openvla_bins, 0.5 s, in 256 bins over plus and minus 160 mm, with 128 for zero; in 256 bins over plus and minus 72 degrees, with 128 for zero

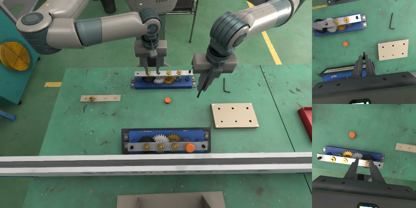R -19 -165 745, 2 44 90, -100 2 1, 41. L 187 -67 612, 1 45 89, 100 -1 -1, 11. Base. Camera 736, -1 -44 -90

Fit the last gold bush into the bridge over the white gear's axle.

40 158 135 128 128 128 81 52 87 147 128 128 128 0 128 128 128
